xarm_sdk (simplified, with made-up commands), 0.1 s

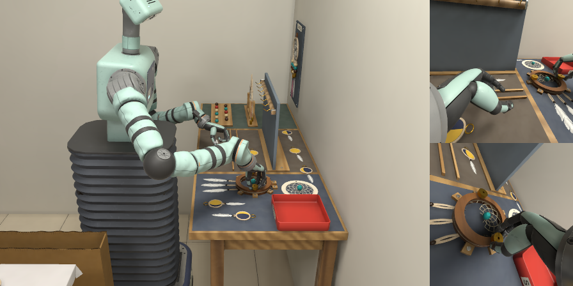R 483 -244 35, -1 -1 -100, 82 58 -1, 16, tips 15 24 104, 21 53 106, 5 52 105. L 369 14 75, 18 -72 -67, -97 -24 0, 15, tips 13 -20 104, 13 -58 105, 5 -36 62. Base. Camera 344 -1509 798, 0 91 -42, 100 0 0
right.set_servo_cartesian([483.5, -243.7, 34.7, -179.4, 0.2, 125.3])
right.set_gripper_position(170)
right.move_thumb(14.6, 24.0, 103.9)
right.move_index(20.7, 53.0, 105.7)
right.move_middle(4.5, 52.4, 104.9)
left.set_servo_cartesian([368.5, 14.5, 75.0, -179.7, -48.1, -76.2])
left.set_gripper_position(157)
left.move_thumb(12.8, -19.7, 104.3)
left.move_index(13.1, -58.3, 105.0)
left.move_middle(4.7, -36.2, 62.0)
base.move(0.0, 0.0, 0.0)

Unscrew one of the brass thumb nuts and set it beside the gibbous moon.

right.set_servo_cartesian([485.0, -244.7, 34.6, -179.7, 0.0, 152.3])
right.set_gripper_position(17)
right.move_thumb(14.7, 45.7, 96.0)
right.move_index(18.0, 39.7, 101.2)
right.move_middle(4.5, 41.5, 100.2)
left.set_servo_cartesian([368.4, 14.4, 75.1, -179.6, -48.2, -76.2])
left.set_gripper_position(160)
left.move_thumb(12.9, -19.5, 104.4)
left.move_index(12.9, -58.5, 105.0)
left.move_middle(4.6, -36.2, 62.1)
base.move(0.0, -0.1, 0.0)
